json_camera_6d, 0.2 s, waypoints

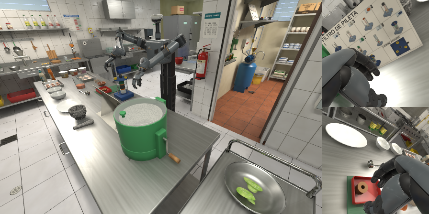R -540 -395 1435, 4 86 52, -98 13 -15, 40, tips 17 18 124, 26 76 125, 6 75 125, -13 40 67. L -212 -192 1229, 3 85 52, 57 -44 69, 40, tips 17 -19 123, 26 -75 125, 6 -75 124, -13 -40 66. Base. Camera 656, -3 -86 -51
{"right": {"position": [-0.540, -0.395, 1.435], "rotation": [0.192, 0.502, -0.843, -0.981, 0.130, -0.146], "gripper": 0.040, "thumb": [0.017, 0.018, 0.124], "index": [0.026, 0.076, 0.125], "middle": [0.006, 0.075, 0.125], "ring": [-0.013, 0.040, 0.067]}, "left": {"position": [-0.212, -0.192, 1.229], "rotation": [-0.820, -0.279, 0.499, 0.571, -0.441, 0.692], "gripper": 0.040, "thumb": [0.017, -0.019, 0.123], "index": [0.026, -0.075, 0.125], "middle": [0.006, -0.075, 0.124], "ring": [-0.013, -0.040, 0.066]}, "base": [0.000, 0.000, 0.000]}

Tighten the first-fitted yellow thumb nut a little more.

{"right": {"position": [-0.582, -0.385, 1.526], "rotation": [0.483, 0.437, -0.759, -0.874, 0.282, -0.395], "gripper": 0.041, "thumb": [0.017, 0.019, 0.124], "index": [0.026, 0.076, 0.125], "middle": [0.006, 0.075, 0.125], "ring": [-0.013, 0.040, 0.066]}, "left": {"position": [-0.212, -0.192, 1.228], "rotation": [-0.821, -0.278, 0.499, 0.571, -0.440, 0.693], "gripper": 0.041, "thumb": [0.018, -0.020, 0.123], "index": [0.026, -0.075, 0.124], "middle": [0.006, -0.076, 0.124], "ring": [-0.013, -0.040, 0.066]}, "base": [0.000, 0.000, 0.001]}
